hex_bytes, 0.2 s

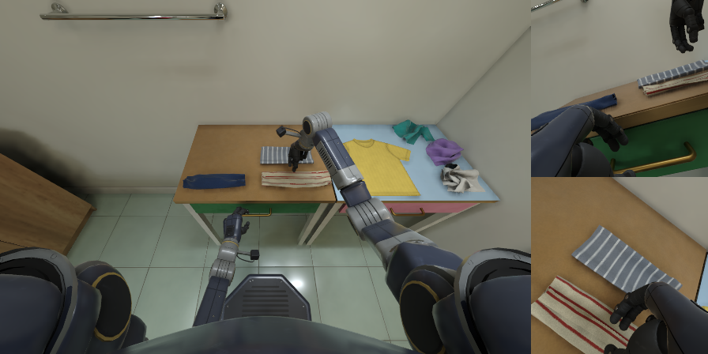R 115 575 464, -9 92 -38, -4 38 93, 24, tips 15 27 124, 24 67 126, 6 67 125, -10 41 66, -21 39 59. L -80 702 288, 30 76 58, 22 53 -82, 30, tips 15 -24 124, 24 -69 126, 7 -69 125, -10 -41 66, -22 -39 60. Base. Head 0 54. Camera 1448, 0 81 58, 100 0 0

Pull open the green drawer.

800800800800800800BE580080080080080080080080080080080080080080080080080980E800800800B037FF7F380080080D800800800800800800800800800800800800800800800
